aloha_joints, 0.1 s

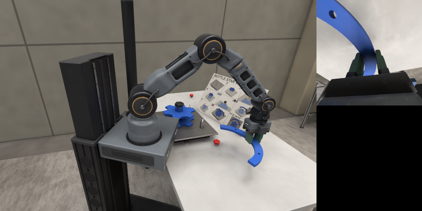R joints -20 44 92 0 43 86, 534 169 115, 1 0 -100, 91 41 1, 33. Torso joints 578. Base. Camera 306 -607 607, -26 87 -42, 96 29 0
[-0.343, 0.771, 1.609, 0.000, 0.754, 1.495, 0.35, 0.578, 0.000, 0.000, 0.000]

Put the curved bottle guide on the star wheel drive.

[-0.444, 0.673, 1.711, 0.003, 0.760, 1.594, 0.24, 0.578, 0.000, 0.000, -0.001]
